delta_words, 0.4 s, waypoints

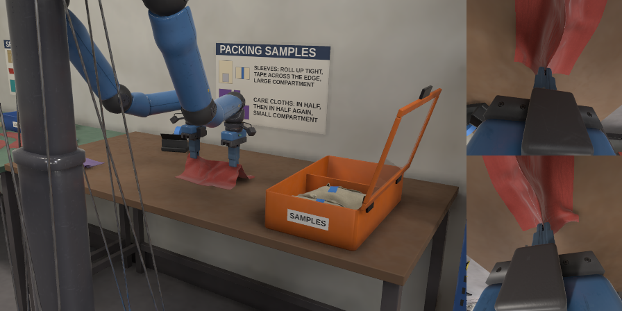R 4 484 1641, 0 100 -1, 58 0 81, 2. L -147 484 1749, 1 100 1, -58 1 -81, 2. Base. Camera 560, 0 27 96, 100 0 0

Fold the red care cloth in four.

R left 1 up 49 near 3 tipaway 3 cw 3 tipright 2 close 2 L right 2 up 50 tipaway 2 cw 2 tipright 2 close 1 B500500500
